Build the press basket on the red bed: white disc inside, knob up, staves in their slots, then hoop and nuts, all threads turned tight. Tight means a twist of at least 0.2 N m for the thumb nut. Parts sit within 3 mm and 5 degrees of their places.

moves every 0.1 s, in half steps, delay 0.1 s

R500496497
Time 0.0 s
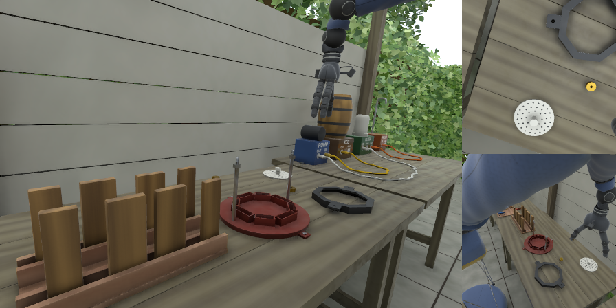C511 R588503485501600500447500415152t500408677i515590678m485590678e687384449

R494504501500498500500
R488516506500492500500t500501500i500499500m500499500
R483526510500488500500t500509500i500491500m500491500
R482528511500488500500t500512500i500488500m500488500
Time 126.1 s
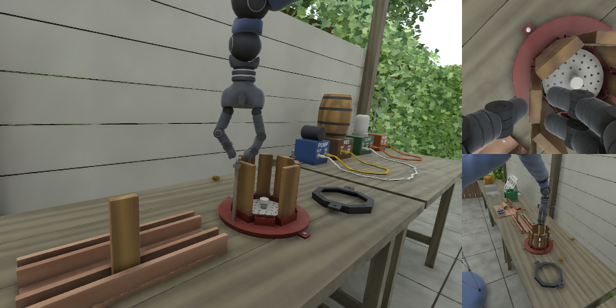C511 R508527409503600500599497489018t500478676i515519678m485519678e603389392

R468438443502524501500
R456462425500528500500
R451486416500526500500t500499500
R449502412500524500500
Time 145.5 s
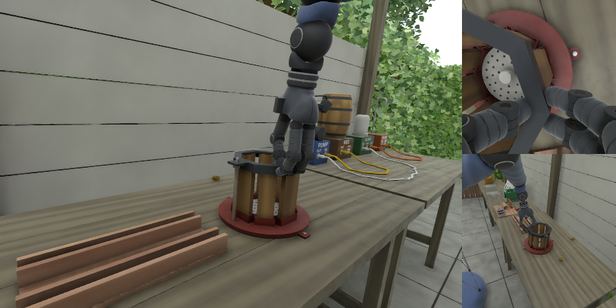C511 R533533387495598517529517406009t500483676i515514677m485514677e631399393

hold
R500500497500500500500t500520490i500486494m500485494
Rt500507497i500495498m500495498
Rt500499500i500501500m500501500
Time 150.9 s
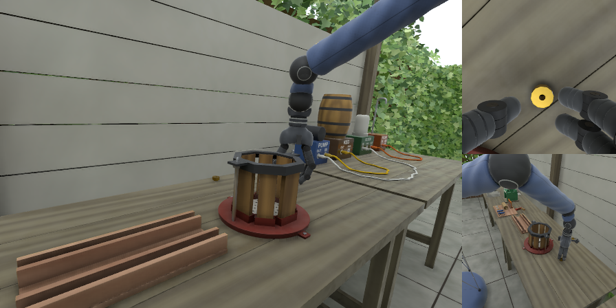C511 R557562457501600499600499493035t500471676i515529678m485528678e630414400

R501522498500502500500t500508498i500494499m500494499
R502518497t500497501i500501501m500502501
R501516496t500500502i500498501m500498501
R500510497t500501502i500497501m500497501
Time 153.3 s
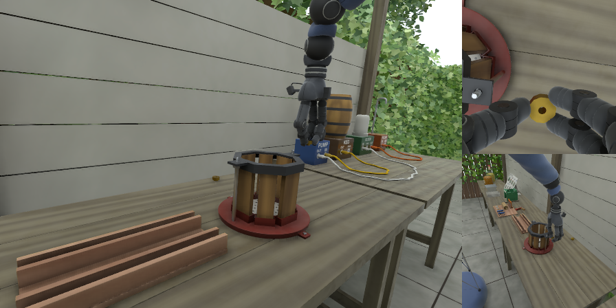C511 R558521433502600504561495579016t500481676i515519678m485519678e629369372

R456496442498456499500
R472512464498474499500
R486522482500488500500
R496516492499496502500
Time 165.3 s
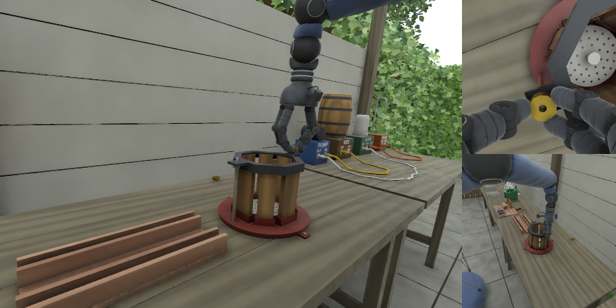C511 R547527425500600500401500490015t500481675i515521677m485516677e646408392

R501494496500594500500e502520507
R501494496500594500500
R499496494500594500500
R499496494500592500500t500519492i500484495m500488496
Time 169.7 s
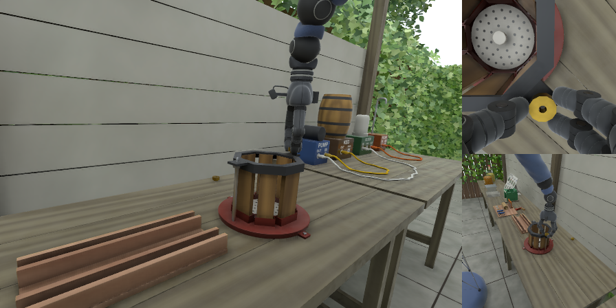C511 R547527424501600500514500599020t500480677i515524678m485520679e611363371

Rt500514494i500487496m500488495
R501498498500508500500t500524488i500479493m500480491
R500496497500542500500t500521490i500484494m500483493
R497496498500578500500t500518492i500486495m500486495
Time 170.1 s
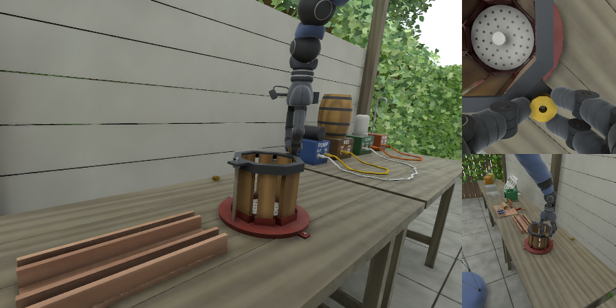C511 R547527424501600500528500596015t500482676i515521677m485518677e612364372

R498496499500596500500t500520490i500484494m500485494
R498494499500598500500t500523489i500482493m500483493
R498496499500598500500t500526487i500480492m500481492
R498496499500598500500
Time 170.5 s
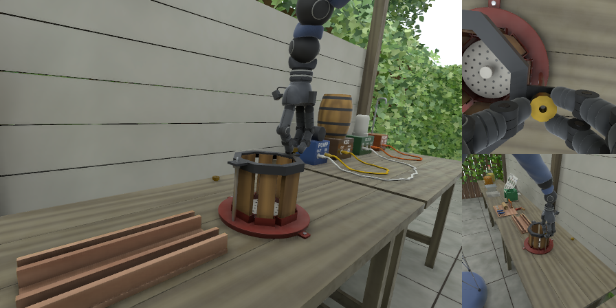C511 R546528424501600500585500552015t500481676i515521677m485517677e620370376

R498494499500600500500
R498494499500598500500
R500496500500598500500
R500494500501598498500e517534520
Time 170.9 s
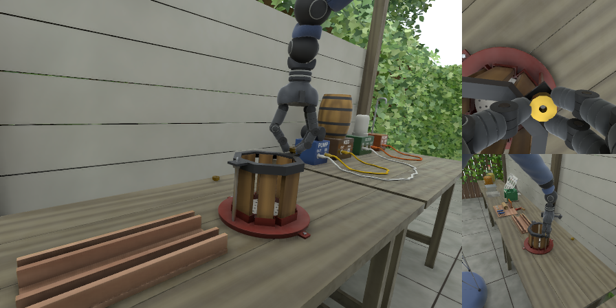C511 R546528425500600500598500478015t500482676i515521677m485517677e627378380

R500494500501598498500
R500496500500598500500
R503494500500598500500
R503494500500598500500
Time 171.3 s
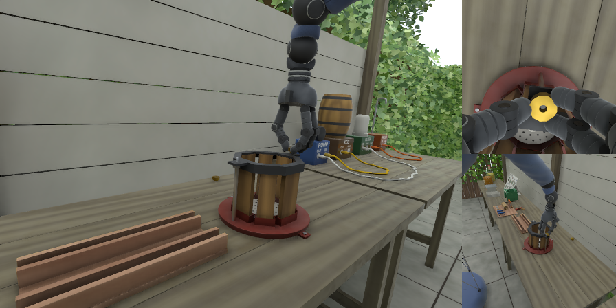C511 R546528425501600500556499417015t500482676i515521677m485517677e633385384

R503494500502598501500e520534517
R504494498502598501500
R504496498500598500500
R504494498500596500500
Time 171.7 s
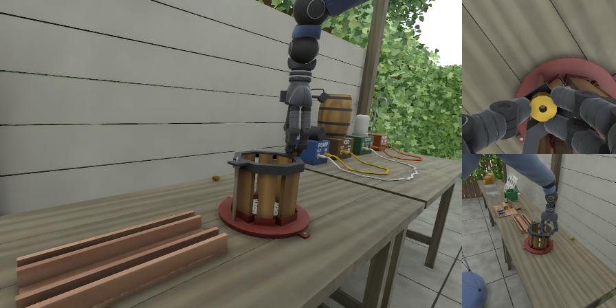C511 R546528426500600500484500401015t500482676i515521677m485517677e638392387

R502494497500594500500
R502494497500594500500
R502494497500594500500e509528512
R502494497500592500500
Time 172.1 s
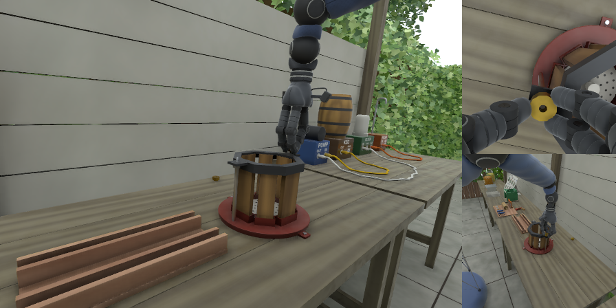C511 R547528426500600500422500437015t500482676i515521677m485517677e642399389

R502494497500594500500
R501496496500594500500
R501494496500594500500
R501494496500594500500i500479492m500483493
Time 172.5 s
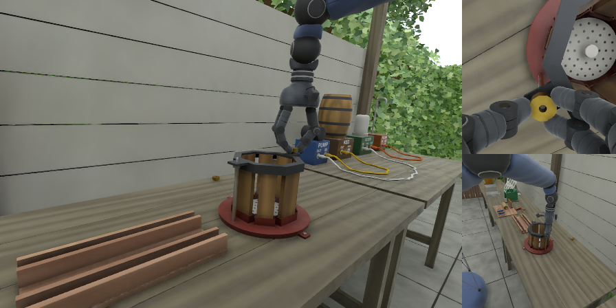C511 R548528425501600500400501504015t500482676i515521677m485516677e645405391

R501494496500594500500
R501494496500594500500
R499494494500594500500t500521490i500483494m500486495
R498494496501594498500t500508497i500493498m500495498e501520508
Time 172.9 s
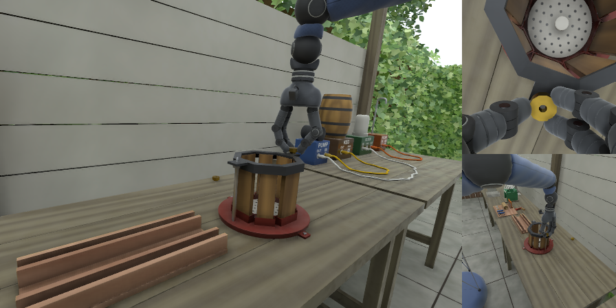C511 R548528424501600499428501569015t500481676i515521677m485517677e647410392

R498494496501594498500t500499500i500501500m500501500
R500496497502570501500t500499500i500502500m500502500e499510504
R500496497502532501500t500498500i500503500m500503500e497492498
R501496498500484500500t500498499i500504500m500504500
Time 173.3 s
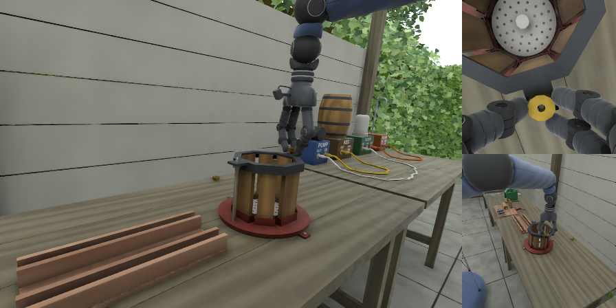C511 R547528424501600500470500595021t500478677i515523677m485519677e647411393

R501496498500436500500t500495499i500505500m500506500
R503496500500412500500t500495500i500502501m500505501e492476494
R503496500500408500500m500504501
R502496501500406500500
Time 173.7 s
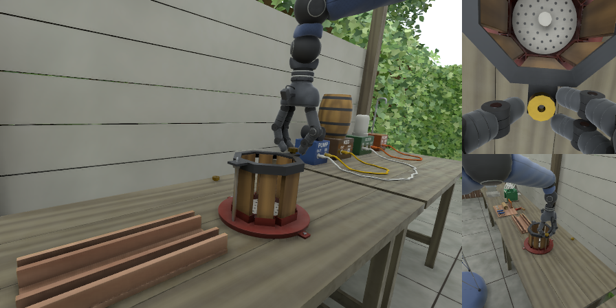C511 R547528425501600500422501563030t500473676i515527678m485525678e645406391

R500496500500406500500i500499500
R500496500500408500500
R500498500500406500500
R500496500500406500500e483474492
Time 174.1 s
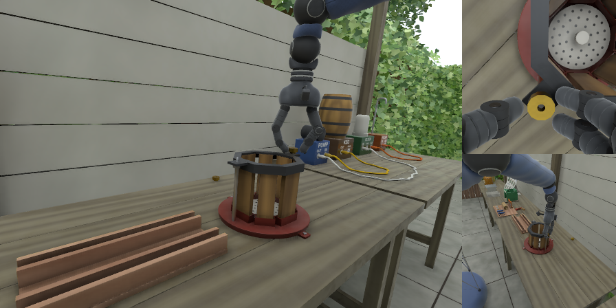C511 R547528425501600500400501495031t500472676i515526678m485525678e643401390

R498496499500408500500
R500496497500406500500
R498496499500406500500
R498496499500404500500
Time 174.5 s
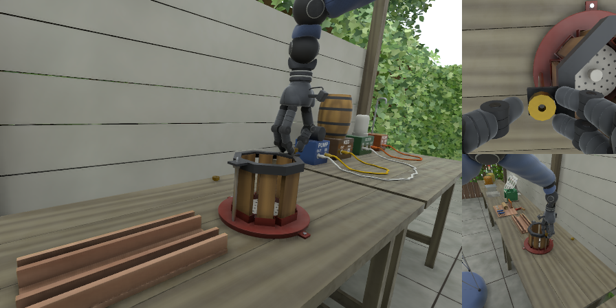C511 R547528426501600500428501430031t500472676i515526678m485525678e639394388

R497496498500402500500e479472492
R498496496500402503500
R499496494499402502500
R499496494500402500500
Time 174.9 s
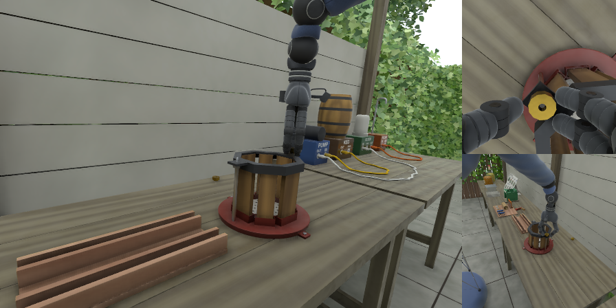C511 R546527425501600500495500400031t500472676i515526678m485525678e634387385

R498498496500400500500e472470491
R499496494502402501500
R499496494502404501500
R502496494500402500500
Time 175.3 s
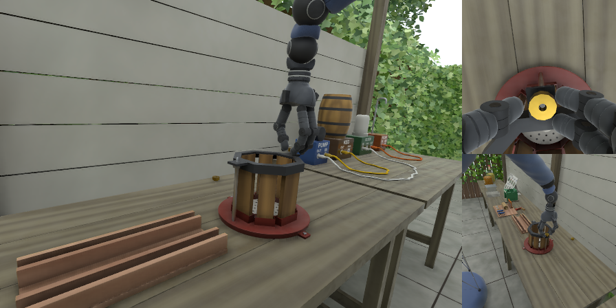C511 R545528425501600500566500425031t500472676i515526678m485525678e628380381

R502496494500402500500
R502496494500404500500e470474487
R502496494499402502500
R504496495499402502500
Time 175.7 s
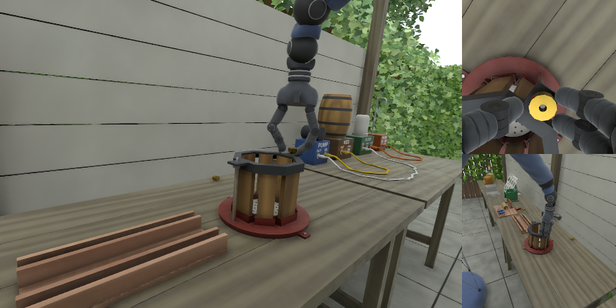C511 R546528424501600500600499490031t500472676i515526678m485525678e622373378

R506496495500402500500
R504496495500402500500e461474486
R504496495500402500500
R505496496500402500500
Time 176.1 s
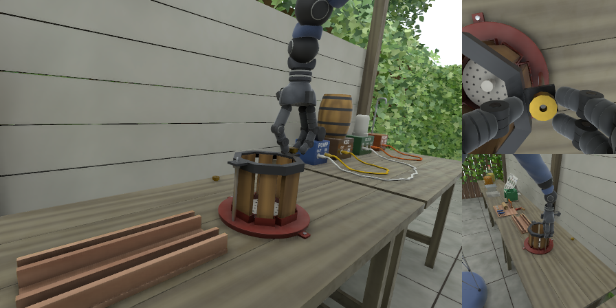C511 R546528424501600500579499562031t500472676i515526678m485525678e614366373

R506496499499402502500t500504500i500494500m500495500
R506496499499402502500
R504496498502418501500t500504500i500494500m500495500
R502498497502456501500t500504500i500500499m500495500
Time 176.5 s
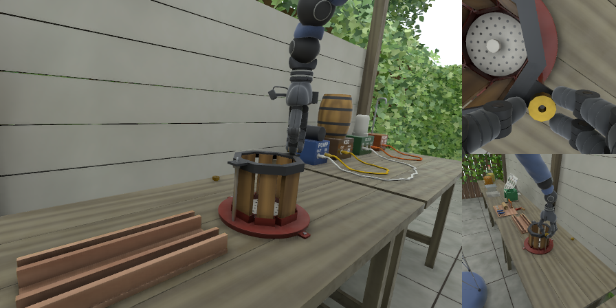C511 R547528424501600500520500598023t500476676i515522679m485521678e607361369

Rt500504500m500499500
Rt500504500
Rt500502499i500496499m500497499
R500496497500516500500t500512495i500488497m500488496
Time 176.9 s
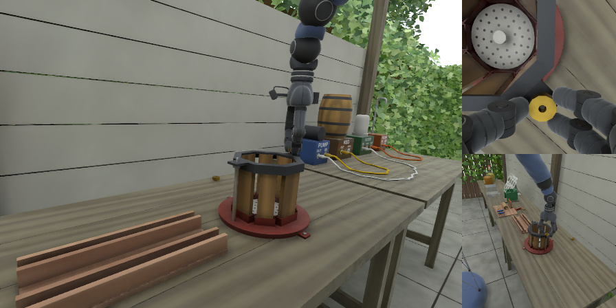C511 R547528424501600500514500599020t500479676i515523678m485520678e606361369

R498496496500554500500t500519491i500482494m500482493
R498496496500586500500t500518492i500484494m500484494e528526523
R497496498500598500500t500520491i500483493m500483493
R497494498500600500500t500524489i500479492m500481492
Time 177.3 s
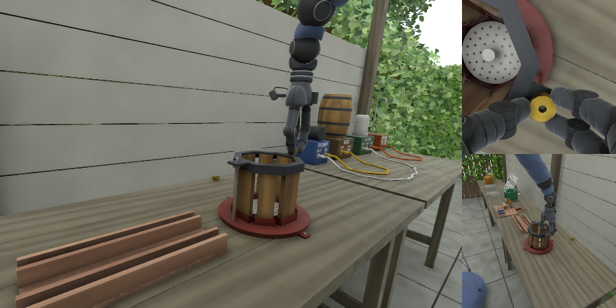C511 R547528424501600500565500576016t500481675i515520677m485517677e612364372

R497494498500598500500t500525488m500480492
R498494499502598501500
R498494499502600501500i500478491
R498494499500600500500e524534525
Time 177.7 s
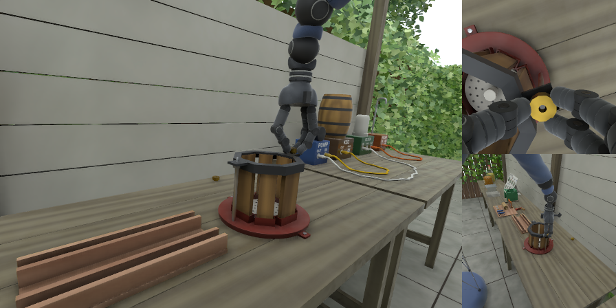C511 R546528424500600500599500511015t500481675i515521678m485516677e621371377

R499494502500598500500
R500494500500596500500
R500494500500598500500
R500494500500598500500
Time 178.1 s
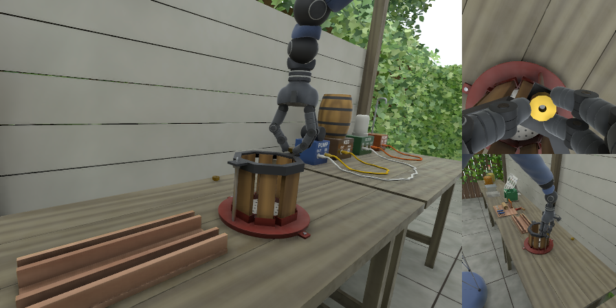C511 R546528425501600500579499439015t500481675i515520677m485516677e627378381

R500494500500598500500
R503494500500596500500e520534517
R503494500502596501500
R503494500501598498500
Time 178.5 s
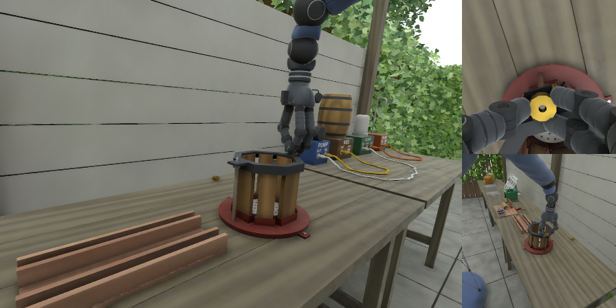C511 R546528426500600500516500401015t500481675i515521677m485516677e633385384

R503494500500598500500
R503494500500598500500
R504494498500598500500
R502494497501596498500e515530514
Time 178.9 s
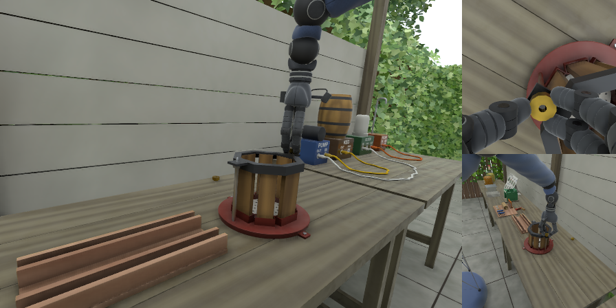C511 R547528426500600499444500417015t500481675i515520677m485516677e639393387

R502494497501594498500
R502494497500594500500
R502494497500594500500
R504494495500594500500
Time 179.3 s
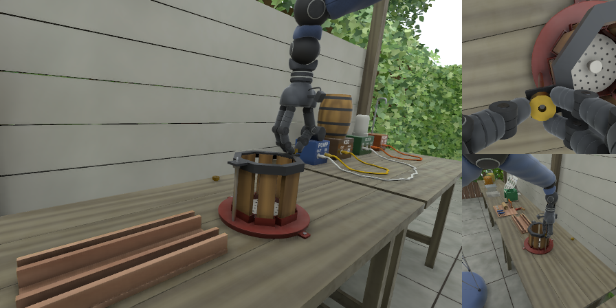C511 R547528426501600499403500475015t500481675i515520677m485516677e642400389

R501494496500594500500e508524509
R501494496501592498500
R501494496501592498500
R501494496500594500500
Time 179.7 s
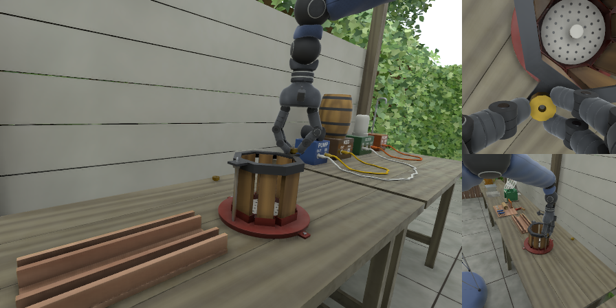C511 R548528425501600500411501545015t500481675i515520677m485515677e645405391

R501494496502594501500t500515494i500487496m500489496
R499494494502594501500t500503499i500498499m500498499
R498494496500588500500t500499500i500501500m500501500
R500494497500554500500t500498500i500503500m500502500e495502504
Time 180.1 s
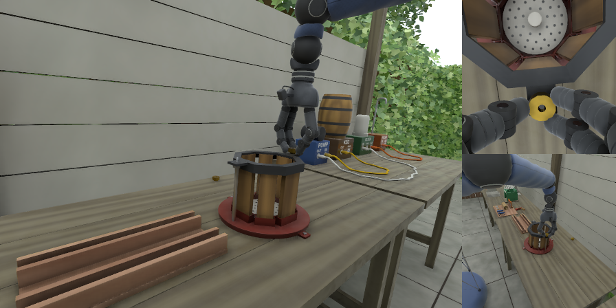C511 R547528424501600500462500592018t500479676i515521678m485517678e647410392

R500494497500514500500t500498500i500504500m500503500e491482496
R502496497500464500500t500497500i500505500m500507500
R503498500500424500500t500496500i500503500m500507500
R502496501500408500500i500501500m500506500
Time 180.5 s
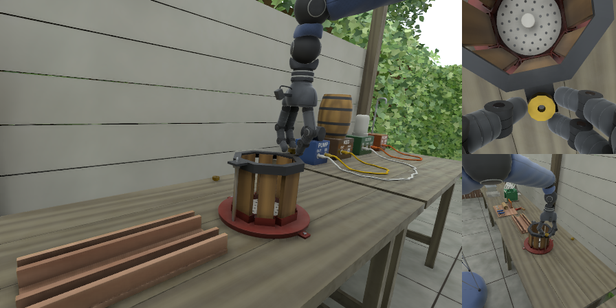C511 R547528425501600500443500582027t500475676i515526678m485523678e645406391

R502496501500406500500
R503496500500406500500m500501500e485474494
R501496498500408500500
R500496500500406500500
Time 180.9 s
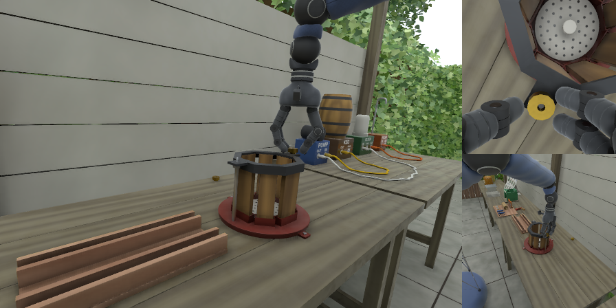C511 R547528425501600500403501524031t500473676i515526678m485526678e642400389

R500498500500406500500
R500496500500408500500
R498496499500406500500e480474493
R497496498502406501500
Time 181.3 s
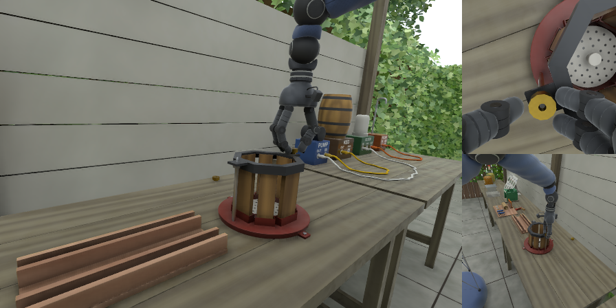C511 R547528426501600500411501453031t500473676i515526678m485526678e638394387

R500496497500406500500
R500496497500402500500
R497496498500402500500e476472492
R498496496500404500500
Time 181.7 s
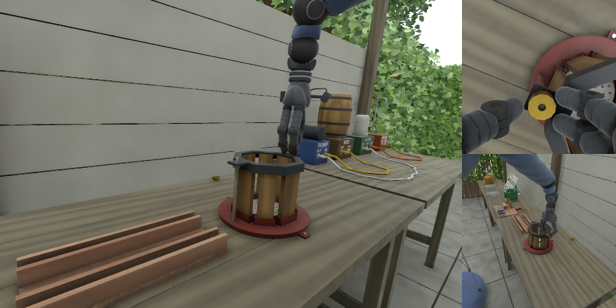C511 R546528426501600500467500406031t500473676i515526678m485526678e633387385

R498496496500404500500
R501496496499400502500e473472490
R499496494499402502500
R499496494502402501500
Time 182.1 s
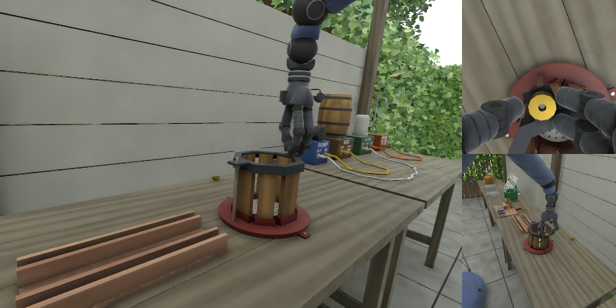C511 R546528425501600500540499408031t500473676i515526678m485526678e628379381

R499498494502402501500
R502496494500402500500
R502496494500402500500e465474486
R502496494499402502500
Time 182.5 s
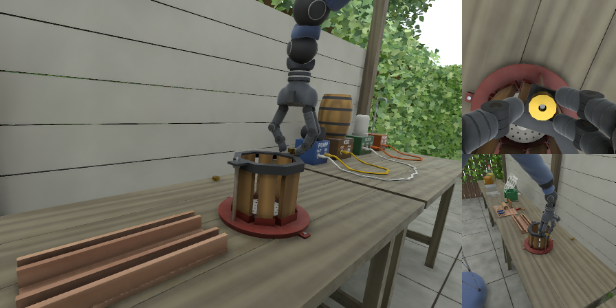C511 R546528425501600500592499461031t500473676i515526678m485526678e621372378

R503496492499402502500
R504496495500402500500
R504496495500402500500e460476487
R504496495500402500500
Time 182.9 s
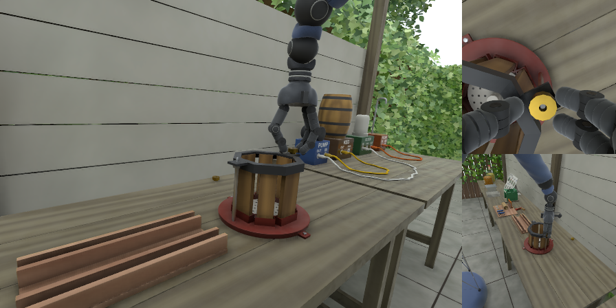C511 R546528424501600500594499535031t500473676i515526678m485526678e613366373

R505496496500402500500
R505496496499402502500t500503500i500497500m500497500
R504496498499402502500t500504500i500496500m500496500e460484487
R506498499500404500500t500504500i500496500m500496500
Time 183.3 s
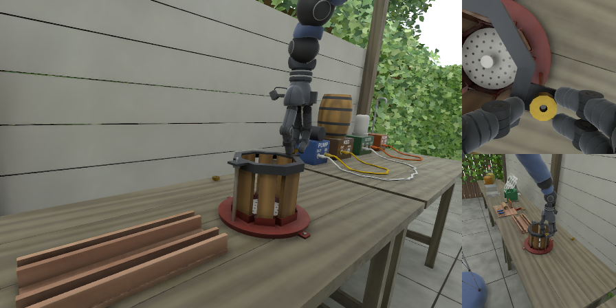C511 R547528424501600500544500590026t500475676i515524678m485524678e605360369

R504496498502432501500t500504500i500501500m500496500
R502496497500472503500t500504500i500501500m500496500
Rt500504500m500496500
R501496498500500500500t500501500i500499500m500499500
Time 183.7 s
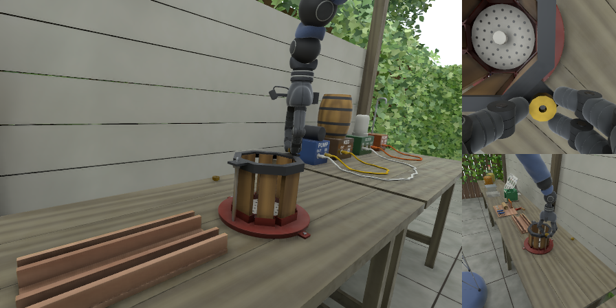C511 R547528424500600500514500599021t500479677i515524678m485520678e602358367

Rt500508497i500493498m500494498
R500498497500502500500t500514494i500488496m500489496
R500496497500532500500t500516493i500488496m500487495
R500496497500572500500t500518492i500487495m500486494
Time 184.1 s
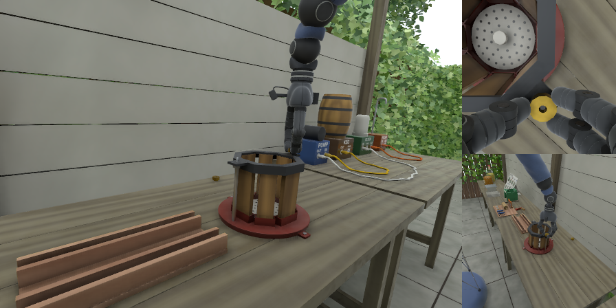C511 R547528424501600500524500597017t500481676i515521677m485519678e603359368

R500496497500594500500t500520491i500485495m500484494
R498494499500598500500t500523489i500483494m500483493e534528525
R498496499500598500500t500525488i500481493m500482493
R497494498500600500500
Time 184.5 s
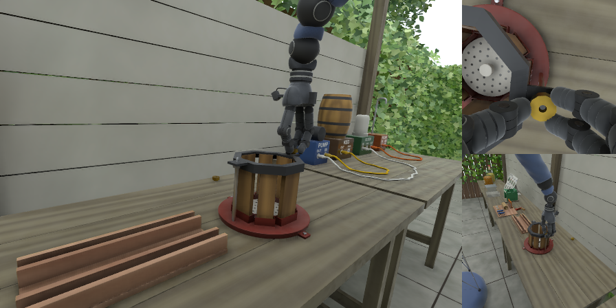C511 R546528424500600500583500556015t500481675i515521677m485517677e611364372

R498494499500600500500
R500494500501600498500
R500494500501598498500
R500494500500598500500e525534524
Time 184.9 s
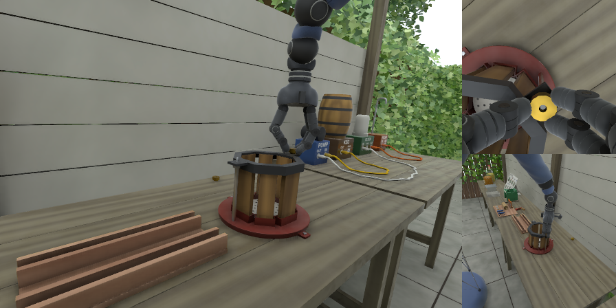C511 R546528425501600500598499482015t500482675i515521677m485517677e620371377

R500494500500600500500
R501494498500600500500
R501494498502598501500
R503494500500600500500
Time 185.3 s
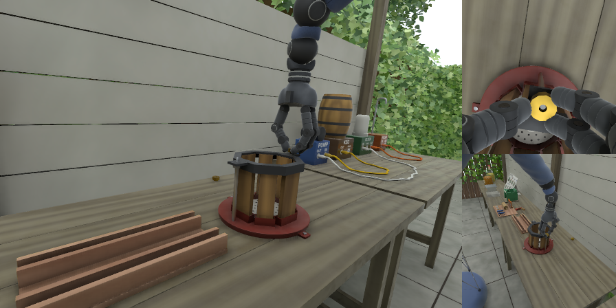C511 R546528425500600500558500419015t500482675i515521677m485517677e627378381

R503494500500600500500e520536520
R501494498501598498500
R502494497501598498500
R504494498500596500500
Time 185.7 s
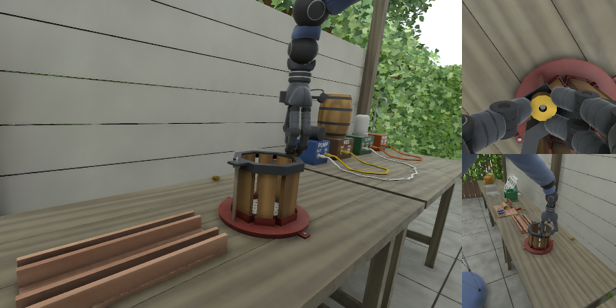C511 R546528426501600500485500401015t500482676i515521677m485517677e633385384

R504494498500594500500
R502494497500594500500e518532516
R502494497502594501500
R502494497502596501500
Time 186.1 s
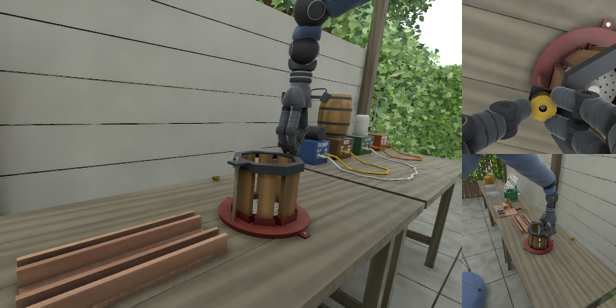C511 R547528426500600500423500436015t500482675i515521677m485517677e638392387

R502494497500594500500t500514494i500489496m500490496
R501494496500594500500t500501500i500499500m500499500
R501494496500582500500t500499500i500501500m500501500
R501494498500544500500t500498500i500503500m500503500e501512506
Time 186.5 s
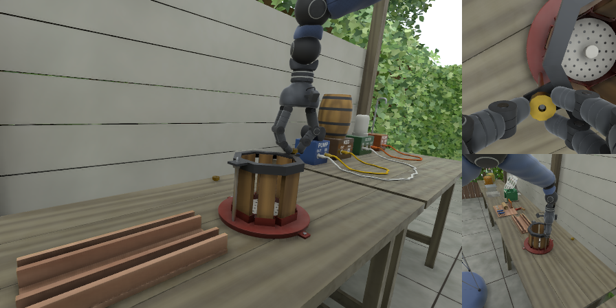C511 R547528425500600500400500499019t500479676i515522677m485518678e642399389

R498494499500498500500t500498499i500504500m500503500
R498494499500450500500t500498499m500504500
R500496497500418500500
R501498498501408498500i500499500
